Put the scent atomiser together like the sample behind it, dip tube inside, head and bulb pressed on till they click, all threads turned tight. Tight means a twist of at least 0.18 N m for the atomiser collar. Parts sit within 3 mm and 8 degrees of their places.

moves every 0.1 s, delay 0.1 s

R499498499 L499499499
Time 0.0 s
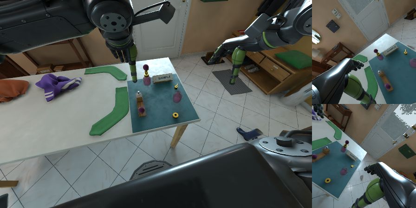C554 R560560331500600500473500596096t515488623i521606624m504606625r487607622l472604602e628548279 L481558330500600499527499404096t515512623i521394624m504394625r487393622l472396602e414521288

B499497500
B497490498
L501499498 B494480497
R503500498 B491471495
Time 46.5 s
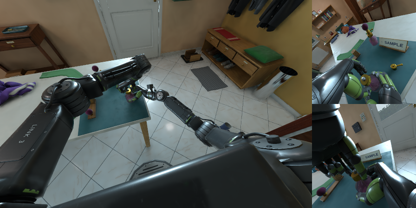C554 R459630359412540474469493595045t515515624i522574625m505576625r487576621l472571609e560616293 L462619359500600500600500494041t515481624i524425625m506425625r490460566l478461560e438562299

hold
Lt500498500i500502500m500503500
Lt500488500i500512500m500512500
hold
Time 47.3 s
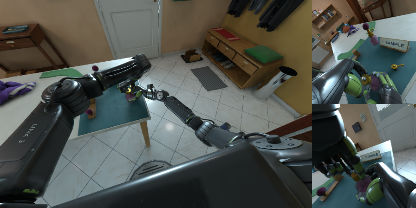C554 R459630359412540474469493595045t515515624i522574625m505576625r487576621l472571609e561616293 L462619359500600500600500494027t515474624i524432625m506432625r490460565l478461559e438561299

L499499500500506500500t501488497i499506499m500506498r500500497l501499497
L499499500500515500500r500500497
L499499499500525500500r500500497l500500498
L499499499500534500500r500500497l500500498
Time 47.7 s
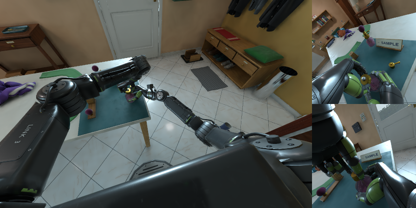C554 R459630359412540474469493595045t515515624i522574625m505576625r487576621l472571609e561616293 L462619359500600500598500478026t515473624i523433625m506433625r490460561l479460555e435561299

L499499499500540500500
L499499499499544501500r500499497l500499498e461490488
L499499499499545501500
L499499499500546500500
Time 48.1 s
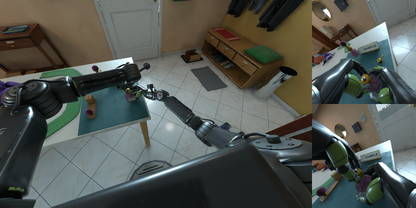C554 R459630359412540474469493595045t515515624i522574625m505576625r487576621l472571609e561616293 L462619359500600500566500425026t516473624i523433625m506433625r490459558l479459553e420558295

L498499499500546500500t499489498i500505499r500499499l500499498e465493482
L498499498500546500500
L499500499500545500500
L499500499500545500500t499489497r499499499e481493487
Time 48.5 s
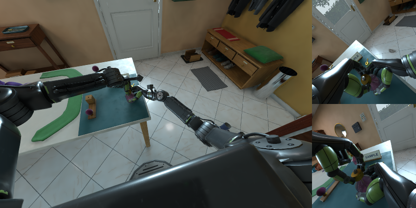C554 R459631359412540474469493595045t515515624i522574625m505576625r487576621l472571609e561617293 L462619358500600500502500400026t516473624i524432625m506433625r490458557l478458551e404556287

L498499499500541500500
L498499500500535500500
L499499501500532500500
L499499501500531500500
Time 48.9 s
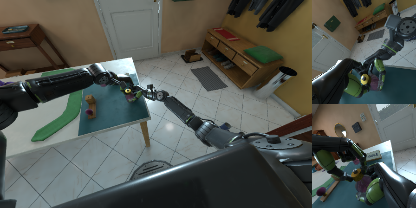C554 R459631359412540474469493595045t515515624i522574625m505576625r487576621l472571609e561617293 L462619358500600501445500416026t515472624i524432625m506432625r490458556l478458551e399553283

L499499500500532500500
L500499500499533500500e513530505
L501500500499538501500e524532511
L501500499499542501500t499492498r500499500
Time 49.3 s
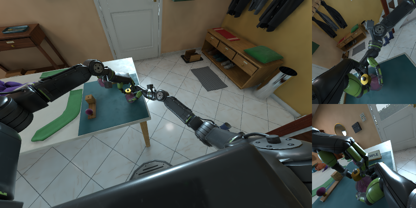C554 R459631359412540474469493595045t516515624i522574625m505576625r487576621l472571609e561616293 L462619358500600501411500453026t515473624i524432625m506432625r490458556l478458551e401561284

L501500499499538501500t499491497
L501499499500530501500t499490497i499506498m500507498
L500499498501517500500
Li499505499m500506499
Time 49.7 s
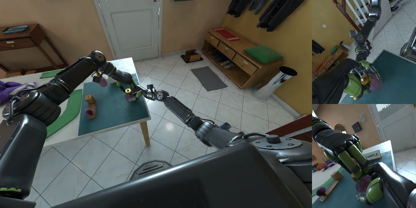C554 R459631359412540474469493595045t516515624i522574625m505576625r487576621l472571609e561617293 L462619358501600500400501503026t515474624i524433625m506433625r490457556l478458551e415566291

hold
hold
Rt502542486i498479494m499486496r501495500 L500499499500498501500t500494499i500503499m500503499
L500499499500496501500t501500500i500500499m500500499
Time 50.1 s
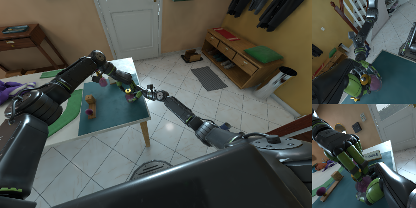C554 R459631359412540474469493595045t516515624i522574625m505576625r487576621l472571609e561617293 L462619358501600501400501504026t514474624i524433625m506433626r490457556l478458551e416566292

L500499499500492500500t500502500i500498500m500498500
L500499499500485499500t500504500i500496500m500496500
Rt502543485i499478494m500485495r501494499 L499499499500473499500t500506500i500494500m500493500r500501502l500501501
L499499499500462499500t501505500i500495500m500495500r500500504l501503503e469498482
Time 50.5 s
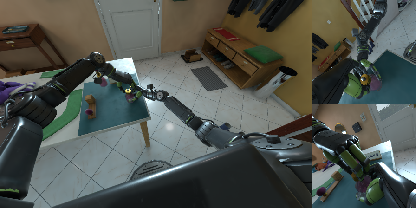C554 R459631359412540474469493595045t516515624i522574625m504576625r488576622l472571609e561617293 L462619358500600500401501485032t514477624i524430625m506429625r490457556l478458551e412566290

L500499499500460499500r500501504l500501504
L501499499500462499500l500501503
L501499499500464499500r500503504l501501505
L501499499500465499500r500502504
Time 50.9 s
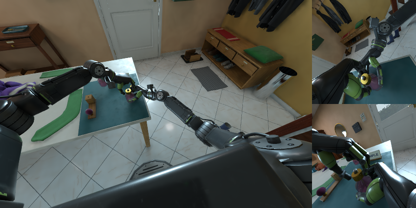C554 R459631359412540474469493595045t516515624i522574625m504576625r488576622l472571609e561617293 L462619358500600500426500433040t515481624i524426625m506425625r490458561l478460555e400564283

L501498499500464499500r500501505l501500504
L502499499500462499500r500500502
L502499499500459499500r500500502
L501500500500457499500
